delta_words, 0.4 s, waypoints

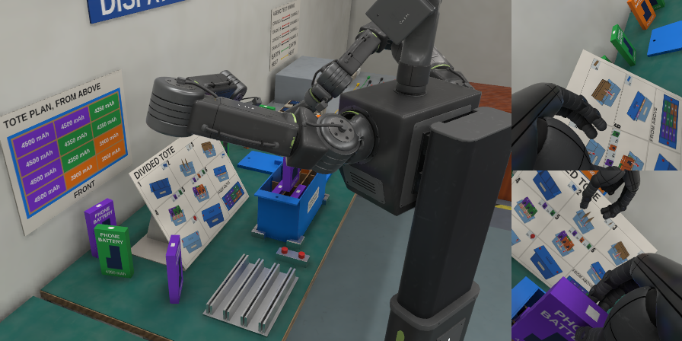R 110 530 1187, 0 100 0, -92 0 39, 17, tips 13 24 104, 20 53 105, 5 53 105, -8 34 48, -17 32 46. L -84 536 1194, 0 100 1, 37 0 -93, 36, tips 12 -15 105, 20 -63 105, 6 -64 106, -8 -33 55, -18 -33 50. Base. Camera 839, 1 47 88, 100 -2 0

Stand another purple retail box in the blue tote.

R left 1 down 36 tipaway 0 close 15t502519493i499490497m500491496r500500499l500501500 L right 0t500500500i500500500r500500500l500500500 B500500500
